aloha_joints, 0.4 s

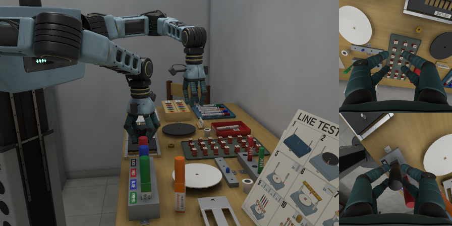R joints 91 -9 -110 86 -88 70 -90, 343 124 135, 0 0 -100, 100 9 0, 20, tips 19 -18 131, 19 18 131, -19 18 131, -19 -18 131. L joints 104 72 -111 112 91 -81 -6, 435 323 215, 1 0 -100, -71 70 0, 26, tips 19 21 131, 19 -21 131, -19 -20 131, -19 20 131. Torso joints 776. Base. Camera 865 -627 487, -47 84 -29, 88 48 -2
[1.818, 1.253, -1.935, 1.952, 1.585, -1.420, -0.096, 0.23, 0.019, 0.021, 0.131, 0.019, -0.021, 0.131, -0.019, -0.020, 0.131, -0.019, 0.020, 0.131, 1.587, -0.161, -1.919, 1.505, -1.532, 1.216, -1.571, 0.18, 0.019, -0.018, 0.131, 0.019, 0.018, 0.131, -0.019, 0.018, 0.131, -0.019, -0.018, 0.131, 0.776, 0.000, 0.000, 0.000]

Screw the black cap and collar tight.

[1.817, 1.252, -1.935, 1.952, 1.585, -1.421, -0.096, 0.23, 0.019, 0.021, 0.131, 0.019, -0.021, 0.131, -0.019, -0.020, 0.130, -0.019, 0.020, 0.130, 1.574, -0.159, -1.907, 1.502, -1.546, 1.232, -2.658, 0.09, 0.019, -0.013, 0.131, 0.019, 0.013, 0.131, -0.019, 0.013, 0.131, -0.019, -0.013, 0.131, 0.776, 0.000, 0.000, 0.000]
